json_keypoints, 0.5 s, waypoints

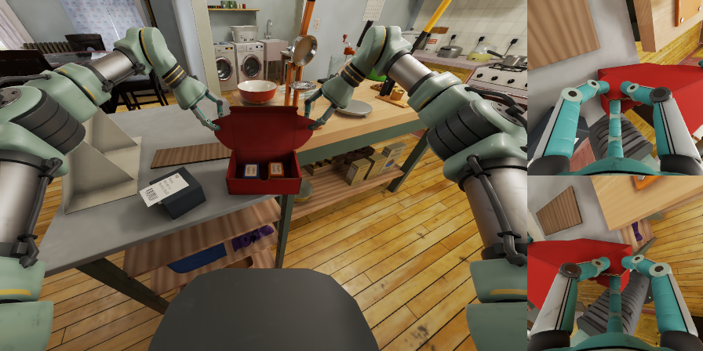R 657 -156 1024, 12 50 -86, -48 -73 -49, 22, tips 0 -17 147, 17 10 146, -17 10 147. L 655 155 1022, 13 -50 -86, 49 -72 49, 21, tips 0 18 146, 16 -9 147, -17 -10 146. Base. Head 0 42. Camera 111 0 1284, 74 0 -67, 0 -100 0
{"right": {"points": [642.6, -215.1, 1127.1, 667.2, -140.4, 1034.0, 647.2, -170.8, 1013.7], "thumb": [0.0, -17.3, 146.7], "index": [17.0, 9.8, 146.4], "middle": [-17.0, 9.7, 146.7]}, "left": {"points": [639.6, 214.4, 1125.0, 664.7, 139.7, 1032.3, 644.5, 169.6, 1011.9], "thumb": [0.0, 17.8, 146.5], "index": [15.8, -9.4, 146.8], "middle": [-17.2, -10.2, 146.5]}, "base": [0.0, 0.0, 0.000], "head": [0.000, 0.734]}

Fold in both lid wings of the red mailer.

{"right": {"points": [643.0, -211.5, 1119.9, 662.7, -142.4, 1023.1, 651.5, -159.8, 1011.4], "thumb": [0.0, -7.6, 146.7], "index": [9.6, 5.0, 146.5], "middle": [-8.2, 5.0, 146.8]}, "left": {"points": [638.7, 210.8, 1118.1, 659.6, 142.5, 1021.0, 648.3, 159.2, 1009.6], "thumb": [0.0, 8.3, 146.6], "index": [6.6, -4.0, 147.0], "middle": [-9.8, -5.8, 146.6]}}
